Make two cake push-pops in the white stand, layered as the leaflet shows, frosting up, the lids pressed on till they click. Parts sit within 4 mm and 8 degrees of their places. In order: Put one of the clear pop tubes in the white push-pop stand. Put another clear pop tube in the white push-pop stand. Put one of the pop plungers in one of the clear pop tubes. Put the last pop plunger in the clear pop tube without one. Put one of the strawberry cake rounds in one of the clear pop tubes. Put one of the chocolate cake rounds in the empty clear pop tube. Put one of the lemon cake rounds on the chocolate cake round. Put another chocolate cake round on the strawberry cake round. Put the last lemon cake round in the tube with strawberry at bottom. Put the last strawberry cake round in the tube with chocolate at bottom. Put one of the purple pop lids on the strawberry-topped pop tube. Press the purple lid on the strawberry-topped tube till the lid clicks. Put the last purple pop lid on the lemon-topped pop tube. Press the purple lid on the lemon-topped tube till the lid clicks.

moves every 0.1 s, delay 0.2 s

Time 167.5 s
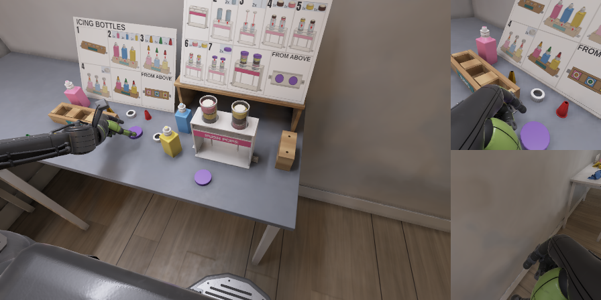C553 R639586324495579561600500508026t515518624i515575626m506543574r490540566l479539559e632563218 L414643387546576547572500430045t515495625i515413625m506456573r490460566l479461559e379567290 E515552

L501514501t500501500i500497500m500500501r500500501l500500501
L500511500i500497500m500500501
L500506499
L500502499
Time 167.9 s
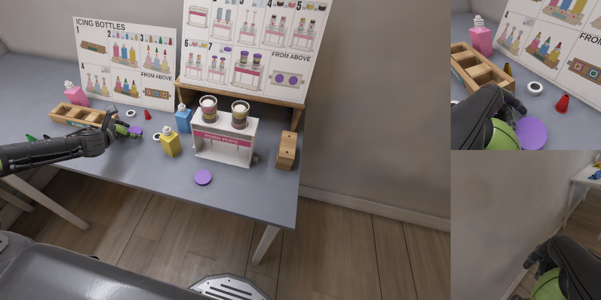C553 R639586324495579561600500508026t515518624i515575626m506543574r490540566l479539559e632563218 L415650388546576547572500431043t515493625i515413625m506456574r490460566l478461559e382572292 E515552

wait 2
Lt500496500i500504500
hold
Li500504500
Lt500497500i500504500
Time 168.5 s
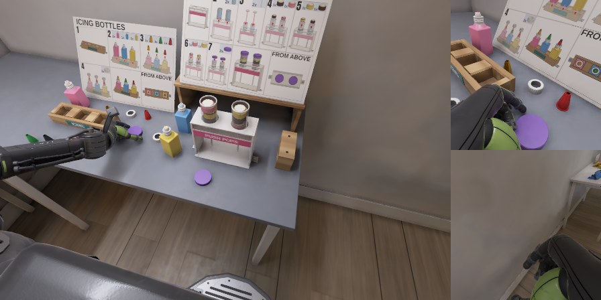C553 R639586324495579561600500508026t515518624i515575626m506543574r490540566l479539559e632563218 L415651388545576547572500431042t515492625i515414626m506456574r490460566l478461559e382573292 E515552

Lt500497500i500504500
Lt500497500i500505500
Lt500497500i500505500
Lt500497500i500505500
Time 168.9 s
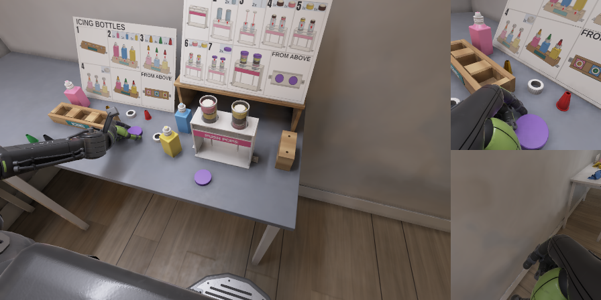C553 R639586324495579561600500508026t515518624i515575626m506543574r490540566l479539559e632563218 L415650388545576547572500431035t515488625i515420626m506456574r490460566l478461559e382573292 E515552

Li500503500
Lt501492499i501508499m500500498r500500498l501500498
Lt501486498i501513498m500500497r500500497
Lt501486498i502514498m500500497l501499497
Lt500484498i501516498m500500497r500500497
Lm500500497r500500497l501500498
Lm500500497l500500498
Lt501485498m500500497r500500497l500500498
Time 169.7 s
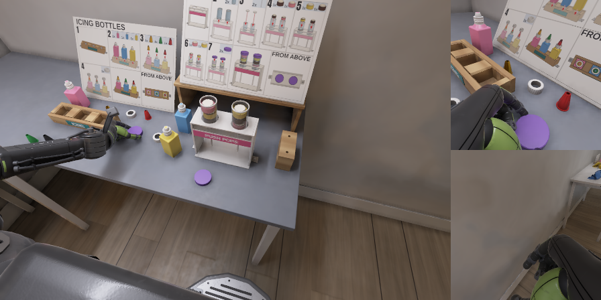C553 R639586324495579561600500508026t515518624i515575626m506543574r490540566l479539559e632563218 L415650388545576547572500431032t515486624i515422626m506456570r490460562l479460556e382573292 E515552

hold
L500497499m500500497r500499497l500499498
L500489499
L501480499m500500497r500499498l500499498
L506472498500502500500
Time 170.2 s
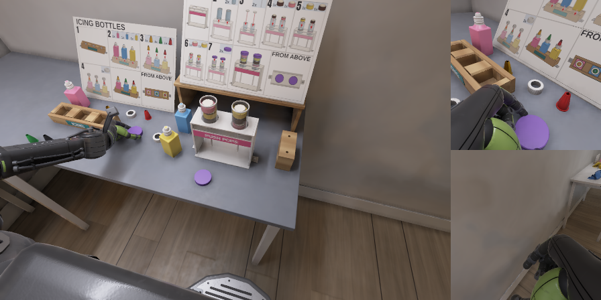C553 R639586324495579561600500508026t515518624i515575626m506543574r490540566l479539559e632563218 L415649388545576547572500431032t515486624i515423626m506456566r490459558l479459553e381571292 E515552

L513467496500504500500m500499498r500499498l500499498
L523463494500506500500
L532462493500508500500
L537463492500509500500r499498499
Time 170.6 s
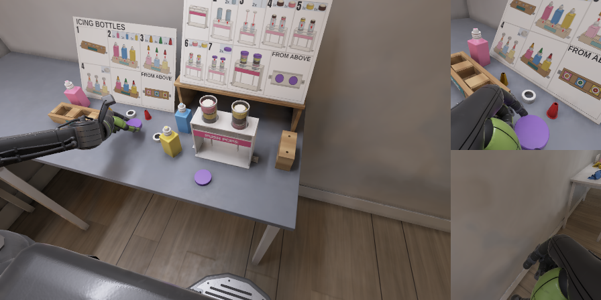C553 R639586324495579561600500508026t515518624i515575626m506543574r490540566l479539559e632563218 L421635387548576544568500427032t515486624i514423626m506455563r490458556l478458551e379565289 E515552

L539464492501510500500
L540465492501511499500
L540465491500511499500
L540465491500511500500e503492508
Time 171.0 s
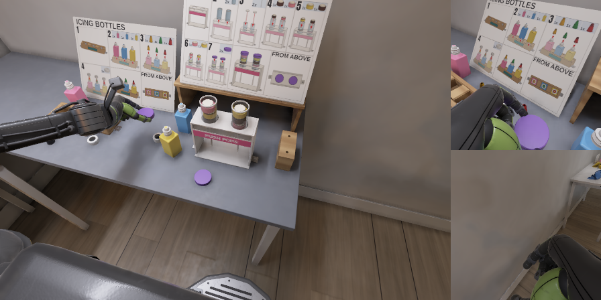C553 R639586324495579561600500508026t515518624i515575626m506543574r490540566l479539559e631563218 L438620383554575538557500418032t515486624i514423626m506455563r490457556l478458551e378562289 E515552

L539466492500510500500e505495510
L539465492500510500500e506499511
L539466491500510500500e508497514
L538466492500510500500e510498516
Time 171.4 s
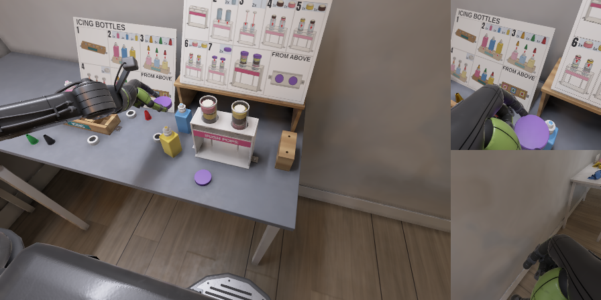C553 R639586324495579561600500508026t515518624i515575626m506543574r490540566l479539559e631563218 L456605379559576529543500410032t515486624i514423626m506455563r490457556l478458551e380560293 E515552

L536468492500510500500e512499517
L531473493500508500500e510498515
L524478495500506499500
L513487497500504499500
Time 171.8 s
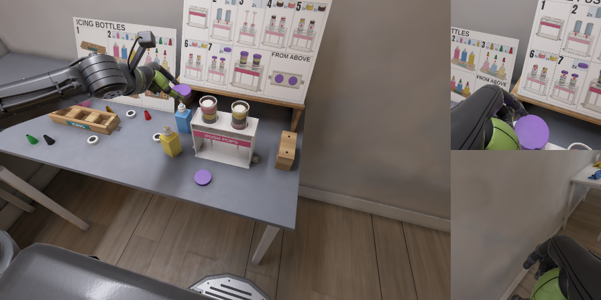C553 R639586324495579561600500508026t515518624i515575626m506543574r490540566l479539559e631563218 L471592376562576520530500405032t515486624i514423626m506455563r490457556l478458551e384559300 E515552

hold
hold
hold
hold
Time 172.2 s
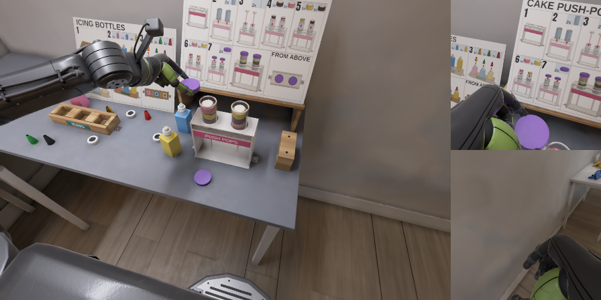C553 R639586324495579561600500508026t515518624i515575626m506543574r490540566l479539559e631563218 L475589375563575518527500404032t515486624i514423626m506455563r490457556l478458551e385559302 E515552

hold
L499500499
hold
hold
hold
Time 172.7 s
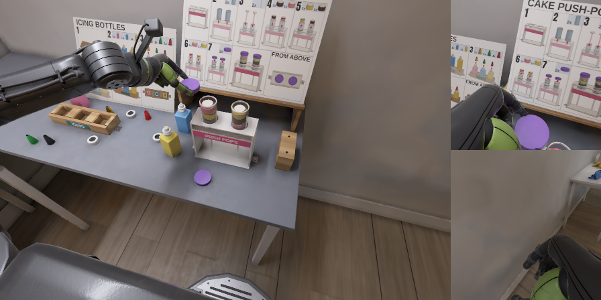C553 R639586324495579561600500508026t515518624i515575626m506543574r490540566l479539559e631563218 L475589375563575518527500404032t515486624i514423626m506455563r490457556l478458551e385559302 E515552

L509501494
L519503489
L522503488
L521503489
L516505491
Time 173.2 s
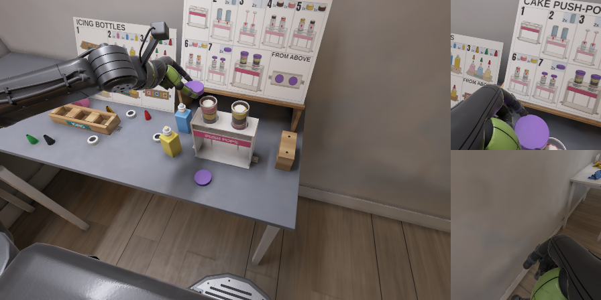C553 R639586324495579561600500508026t515518624i515575626m506543574r490540566l479539559e631563218 L480590372563575518527500404032t515486624i514423626m506455563r490457556l478458551e388561305 E515552

L511507492
L506508495
L501509498
L500508499
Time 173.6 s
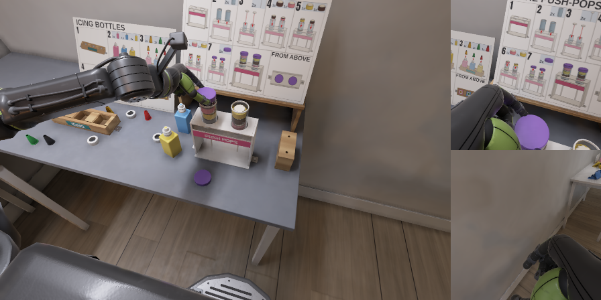C553 R639586324495579561600500508026t515518624i515575626m506543574r490540566l479539559e631563218 L487593369563575518527500404032t515486624i514423626m506455563r490457556l478458551e391563308 E515552

L499506499
L499503499
hold
hold
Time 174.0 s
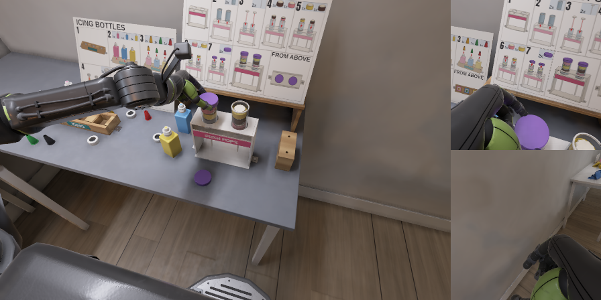C553 R639586324495579561600500508026t515518624i515575626m506543574r490540566l479539559e631563218 L487596369563575518527500404032t515486624i514423626m506455563r490457556l478458551e391565307 E515552

Lt500488499i502512498
Lt500496500i501504500
Lt500501500i500499500
Lt500503500i499497500
Lt500505500i499495500
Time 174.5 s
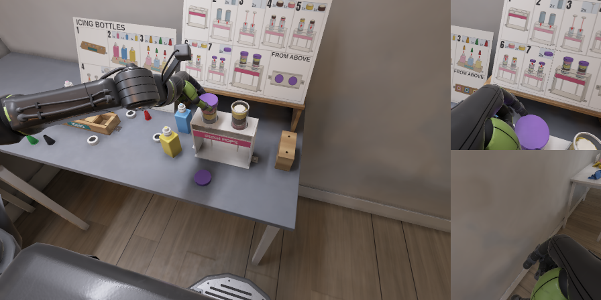C553 R639586324495579561600500508026t515518624i515575626m506543574r490540566l479539559e631563218 L487596369563575518527500404034t515487624i515422626m506455563r490457556l478458551e391565307 E515552

Lt500510500i500488500m500501505r500502504l500502504
Lt500507500i500491500m500502507r500501504l500501503
Lt501504500m500501509r500502507l501502506
Lm500500506
